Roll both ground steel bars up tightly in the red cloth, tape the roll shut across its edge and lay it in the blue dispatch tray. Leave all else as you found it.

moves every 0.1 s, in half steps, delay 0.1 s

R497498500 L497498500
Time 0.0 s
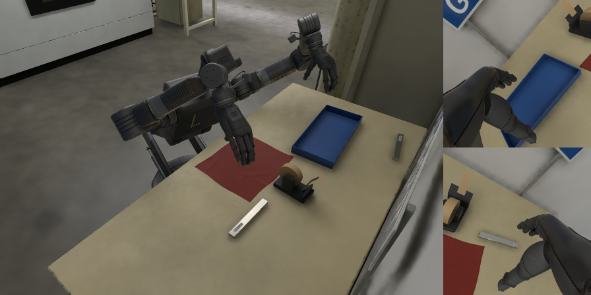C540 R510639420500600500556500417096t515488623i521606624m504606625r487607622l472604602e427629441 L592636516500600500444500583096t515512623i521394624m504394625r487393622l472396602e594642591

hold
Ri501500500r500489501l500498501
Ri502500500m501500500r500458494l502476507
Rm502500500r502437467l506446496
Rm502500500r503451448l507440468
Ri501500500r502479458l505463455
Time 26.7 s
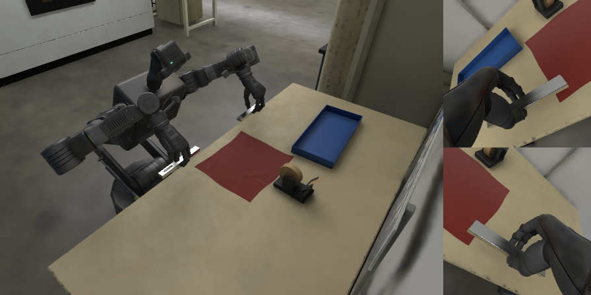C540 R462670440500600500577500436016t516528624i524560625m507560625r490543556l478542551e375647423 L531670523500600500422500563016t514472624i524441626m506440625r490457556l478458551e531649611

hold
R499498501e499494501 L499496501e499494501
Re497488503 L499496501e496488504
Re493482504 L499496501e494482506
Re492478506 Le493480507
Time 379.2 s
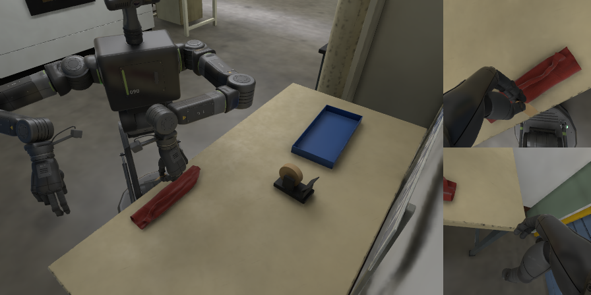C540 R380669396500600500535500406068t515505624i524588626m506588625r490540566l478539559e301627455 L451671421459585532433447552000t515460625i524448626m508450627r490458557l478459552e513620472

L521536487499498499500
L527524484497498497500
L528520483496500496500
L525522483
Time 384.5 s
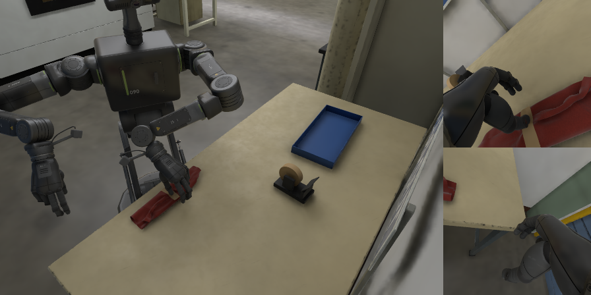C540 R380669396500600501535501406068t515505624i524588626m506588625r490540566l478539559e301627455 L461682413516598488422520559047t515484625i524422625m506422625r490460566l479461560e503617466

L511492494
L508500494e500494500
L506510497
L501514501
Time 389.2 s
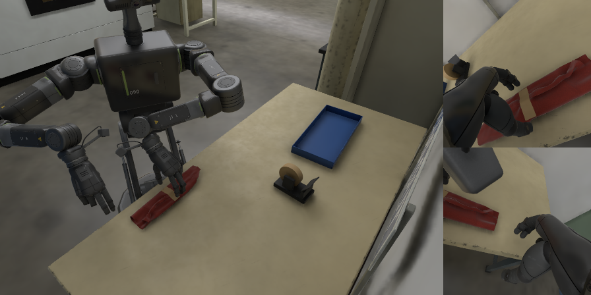C540 R413674400507600506562500421072t515503624i524590626m507590625r490540566l478539559e321637437 L455680423502600493421505560072t515497624i524410625m506409625r490460566l478461558e509617469

R610514517504472490500 L548486559486500514500
R603512515503474492500 L541488549489500511500
R585512514501478493500 L526494534493502507500l501500500
R562506511503484494500
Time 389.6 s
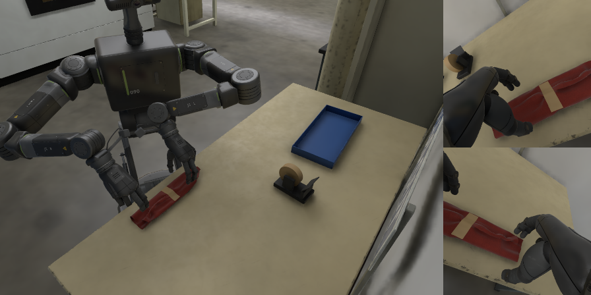C540 R435677404512599510576498435072t515503624i524590626m507590625r490540566l478539559e336643430 L463678434493599485420504560072t515497624i524410625m506409625r490460566l478461560e521617477

R535502507501490496500 L501498504
R516498504
R503498503
hold
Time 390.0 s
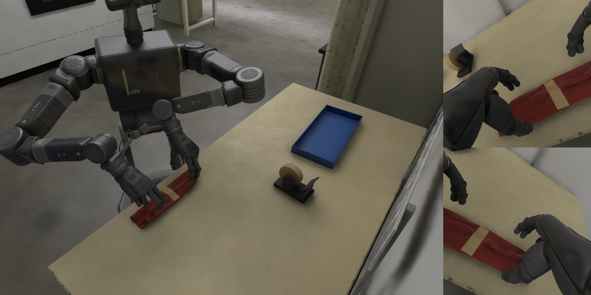C540 R442677405513598512580497440072t515503624i524590626m507590625r490540566l478539559e339644429 L464678434492598484421504561072t515497624i524410625m506409625r490460566l479461559e522617477

hold
R500498500
R500500500t500498500i500502500m500502500 L500500503t500502500i500498500m500499500
R500510500 L501510501
R500522500501500501500i500501500 L503522500501500501500
R500532500501502501500 L504532499503502503500m500499500
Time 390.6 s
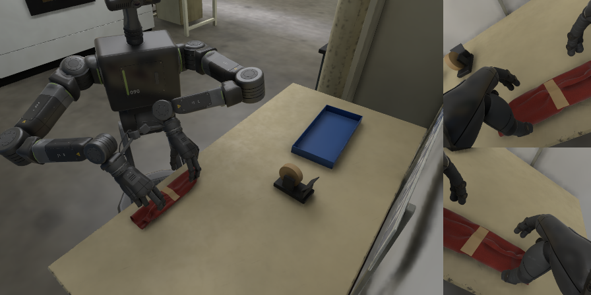C540 R441679404513598512580497439075t515502624i524592626m507592625r490540566l478539559e339645430 L464679434492598484421504561075t515498624i524408625m506409625r490460566l479461559e522618477

R501534499500502503500 L506534497
R500532500 L504532499
R501528501 L501528501e499512499
R500524503 L500524503e497508497
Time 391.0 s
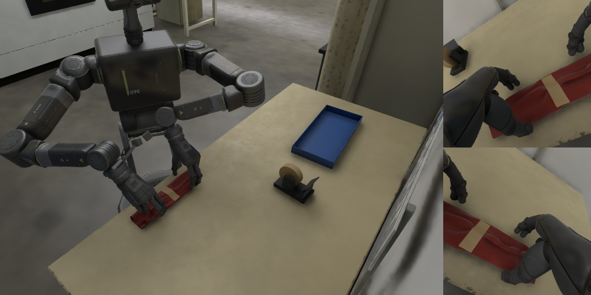C540 R441686404512599512579498439076t515502624i524592626m507592625r490540566l478539559e340648431 L465686434491599486421502562075t515498624i524408625m506408625r490460566l479461559e522622478

R500520503t500502500i500499500m500497500 L500518503t500498500i500503500m500503500
R499512504t500505500i500496500m500495500 L499512504t500496500i500505500m500505500
R496504504m500495500 L497504506499500499500t500496500i500505500m500505500
R494504506500500500500t500505500i500496500m500495500 L494504506t500495500i500505500m500505500
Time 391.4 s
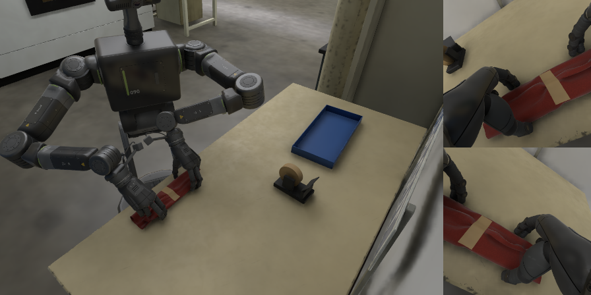C540 R441689404512599512579498439072t514503624i524589626m507589625r490540566l478539559e340649431 L465689434491598485421503562071t515497624i524412625m506410625r490460566l479461559e522623477

R496504504t501505500i500496500m500495500 L494504506t500495500i500505500m500505500
R497504506t500505500m500495500 Lt500495500i500505500m500505500
R497504506499502499500t500505500i500496499m500495500 L497504506t501495500i500505500m500505500
Rt500506500i500496499m500495500 Lt501495500i500505500m500505500
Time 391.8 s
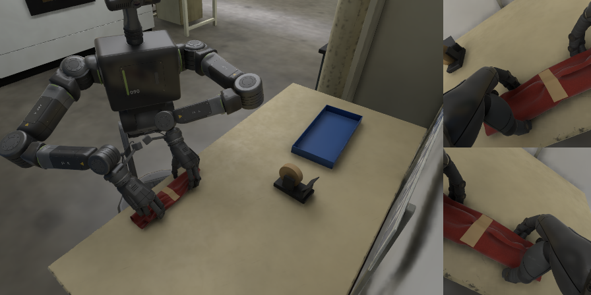C540 R441689405512599512579498439064t514506624i524585626m507584625r490540566l478539559e339649431 L464689434491598485421503562061t514493624i524418625m506416625r490460566l479461559e521623477

R497504503t501506500i500495500m500495500 L499504504t500495500i500505500m500505500
Ri500495500m500495500 L500504503499500499500t500494500i500505500m500505500
Rt501506500i500495500m499495500 Li500505500m500505500
Rt501506500i500495500m499495500 Li500505500m500505500
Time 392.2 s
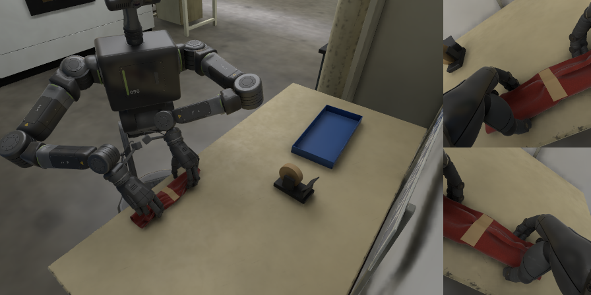C540 R440689405513599511579497438056t514508624i524579625m507578625r490540566l478539559e338649432 L463689435492598484421503562054t515491624i524424625m507421625r490460566l479461559e521623477

Ri500495500m500496500 Lt500494500i500505500m500505500
Rt500506500i500496500m500496500 Li500505500m500505500
R500504503t500506500i500496500m500496500 Lt500494500i500506500m500505500
Ri500496500m500496500 Lt500494500i500506499m500505500
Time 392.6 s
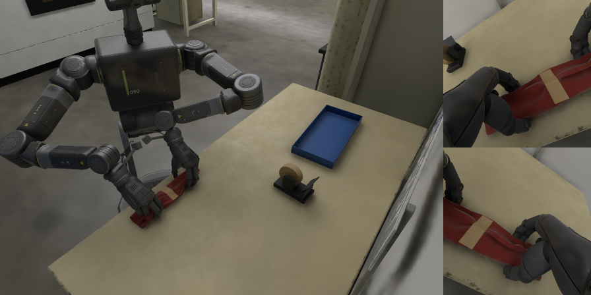C540 R440689405513599511579497438048t515511624i524574625m506574625r490540566l478539559e338649432 L463689435492598484421503562047t515490624i524428626m507427625r490460566l479461559e521623477

Rt500506500i500496500m500495500 Lt500494500i500507499m500505500
Ri500495500 Lt500493500m500505500
Rt500506500m500495500 Li499506500
Ri499495500m500495500 Lt500497500i499501500m499505500
Rt500502500i499494500m500495500 Lm499505500
Ri499493500m500499500 Lm500506500
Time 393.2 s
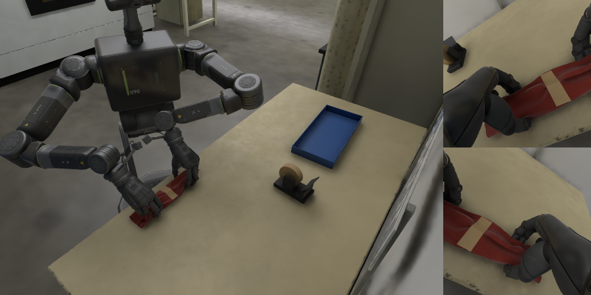C540 R441689405513598511578496438044t515512624i524570626m506571626r490540566l478539559e338649432 L464689434492598484421504561044t515490624i524431626m506431626r490460566l479461559e521623477

Rt500509500i499494499m500496499 Lt501490500i500506499m500504499
Rt501524496i499487496m499489496r500500498l501500498 Lt502475497i499512497m499510496r500500497l500500498
Rt503538490i498480493m499483493r500500497 Lt503461491i498519494m499516493
Rt504543487i497478492m499480492r500500497l501501497 L499506504t504457488i497521493m499519492r500500497l501500497
Rt504542488i497478493r500500497 Lr500500497
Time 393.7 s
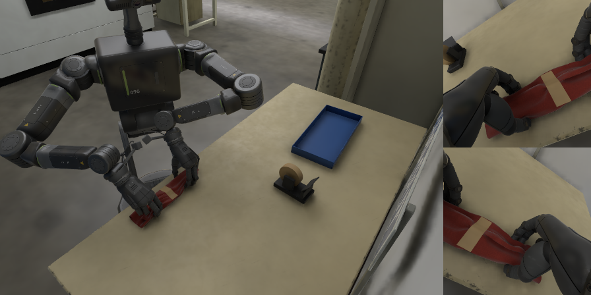C540 R440689405513599511578497438043t515513624i524570626m506570625r490540563l479539557e338649432 L464689435492598484421504562042t515489624i524432626m507431625r490460563l479461557e521623477

Rr500500497l501500498 Lt504457488i497522493m499520492r500500497l501499498
R500500503t504543487i497477492m499479492r500500497l500500498 L500500503t504456488i497523493m499521492r500500497l500500498
R500490503t504544487i497476493r500500497l500500498 L500492503t504455487i497524492r500500497l500500498
R503482500l500500498 L503482500m498522491l500500498
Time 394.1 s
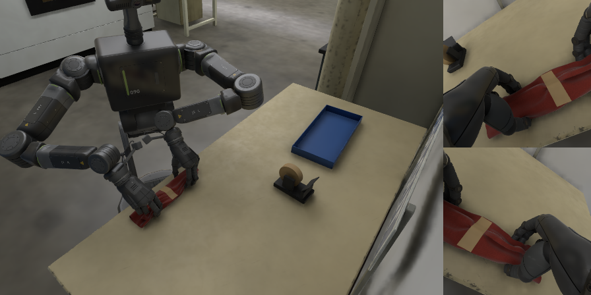C540 R441689405512599512579497438042t514513624i523570626m506570625r490540560l479540554e339649431 L464688435492598484421503562042t515489625i525432626m508432626r490460560l479460554e521623477

R507474496t504540489i498478493m500480493r500501497l500501498e504484493 L507474496t503458489i497523493m498521492r500499497l500499498
R513470493t504544487i498476492m500478492l500501498 L513472493t503455487i496524492m498522491l500499498
R514474491t504546486i497475492 L514476491t504453486i496525492m498523491
R513480493m499477491r499501499l500501499 L511480494i496525491m498523490r500499499l500499499
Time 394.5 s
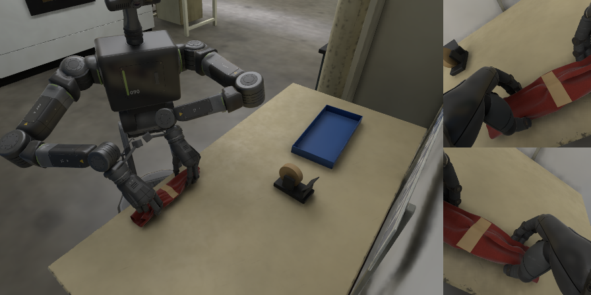C540 R442685403513599511578497438042t515512625i525569626m507570626r490541557l479541552e340647430 L466685433492598484421504562042t515490625i525433626m507432626r490459557l478459552e523620478

L506486497t504452486l500499499
R501492501500498497500i497475491r499502499 Li495526491m499524490r499499499
Rt505547485i497474491 Lt504451485r499499499
L500496503
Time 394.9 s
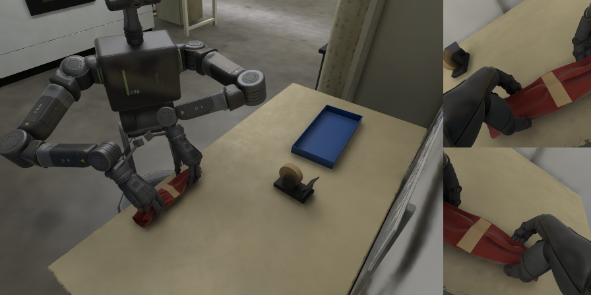C540 R443684403514598512579496438041t515512625i524569626m507568626r490543556l478542551e341646430 L466683432492598484421504561042t515490625i524433627m508433627r490458556l478458551e523620478

hold
Rt504547485 Li497526490r500499500
Lm496524489
L500498503
hold
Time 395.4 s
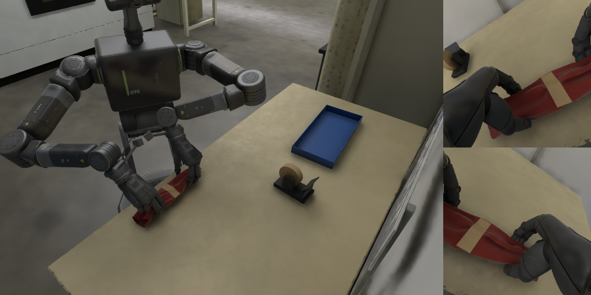C540 R443684403514598512579496438041t515512625i525569626m507568626r490543556l478542551e341646430 L466684432492598484421504562042t515490625i523434627m504433627r490457556l478458551e523620478

hold
L501496501
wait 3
R500482503 L500484503
R500470503 L500470503
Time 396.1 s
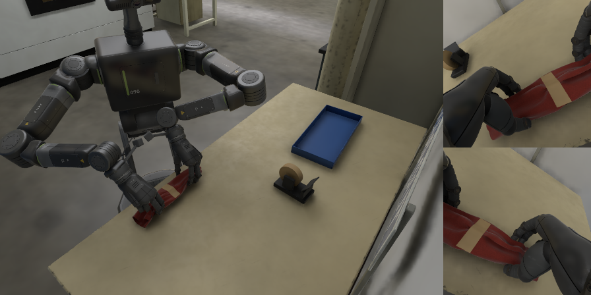C540 R443683403514598512579496438041t515512625i525569626m507568626r490543556l478542551e341646430 L466683432492598484421504562042t515490625i522434627m503433627r490457556l478458551e523620478

R501452501 L500452503e501472501
R500446503 L501446501e503466503
R500440503 L501440501e506464506
R499442501 L500442503e503468506
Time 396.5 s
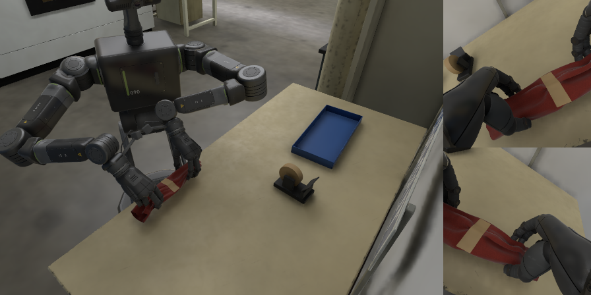C540 R443674403514598511579496438041t515512625i525569626m507568626r490543556l478542551e341642428 L466674432492598484421504562042t515490625i522434627m503433627r490457556l478458551e524614479

R500450503 L500450503e501474504
R500460503 L500462503e500480503
R500476503 L501478501
L501488501
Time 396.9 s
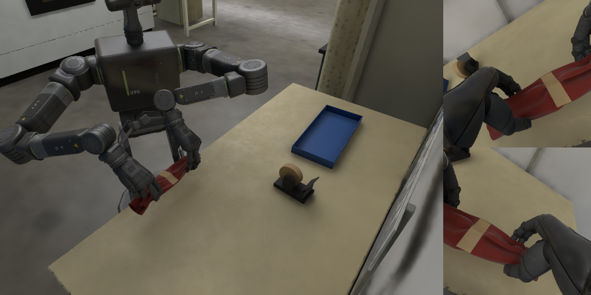C540 R443666403514598511579496438041t515512625i525569626m507568626r490543556l478542551e342639427 L466667432492598484421504562042t515490625i522434627m503433627r490457556l478458551e524610480

hold
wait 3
R497496503
hold
hold
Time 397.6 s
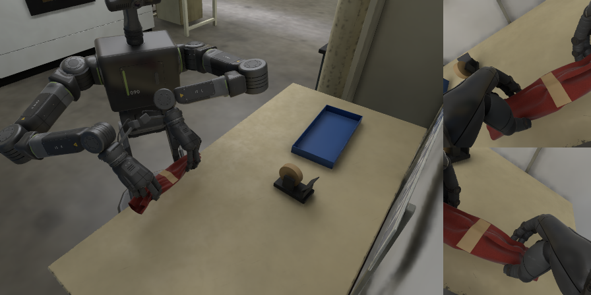C540 R443667403514598512579496438041t515512625i525569626m507568626r490543556l478542551e342639427 L466667432492598484421504562042t514491625i522434627m503433627r490457556l478458551e524610480

hold
B500502502
B499509508
B497520517
B494531525
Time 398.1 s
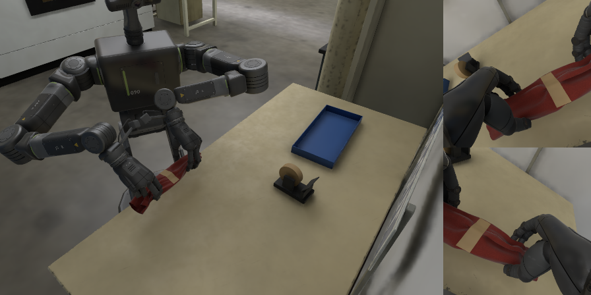C540 R446667404514598512580496440041t515512625i525569626m507568626r490543556l478542551e348639427 L469667433493598484421504561042t515491625i522434627m503433627r490457556l478458551e529610484

B493541533
B491549540
B490556547
B488562551
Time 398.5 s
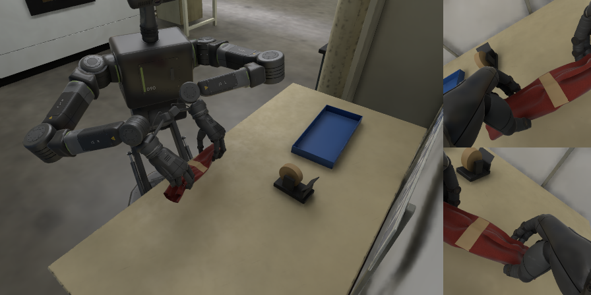C540 R476667418512598513585496448041t515512625i525569626m507568626r490543556l478542551e378639431 L495667450494598483415504552042t514491625i522434627m503433627r490457556l478458551e551610509

B488564553
B487567555
B486567556
B486565555
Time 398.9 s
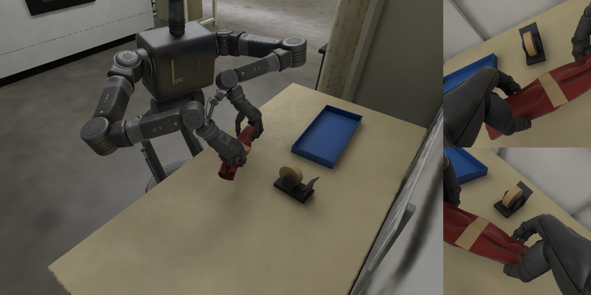C540 R517667445510598515593496463041t515512625i525569626m507568626r490543556l478542551e418639442 L531667480497598483407504538042t515490625i522434627m503433627r490457556l478458551e576609546

B487563553
B489559549
B491552543
B492544536
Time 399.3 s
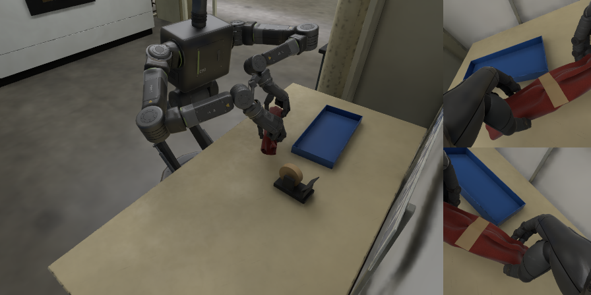C540 R551667476508598516597496477041t515512625i525569626m507568626r490543556l478542551e452639457 L560667513500598482403504523042t514490625i522434627m503433627r490457556l478458551e594610584

B494534528
B496525521
B498514512
hold
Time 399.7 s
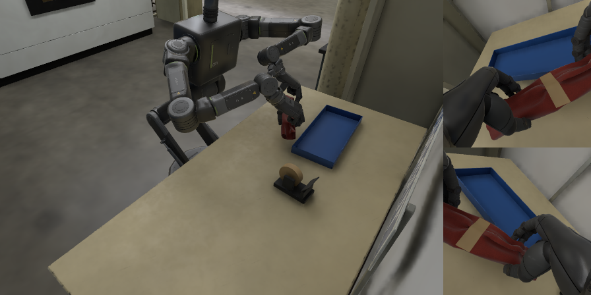C540 R567666495506598517599496485041t515512625i525569626m507568626r490543556l478542551e467639466 L573667532501598482401504516042t514490625i522434627m503433627r490457556l478458551e600610601

hold
hold
hold
hold
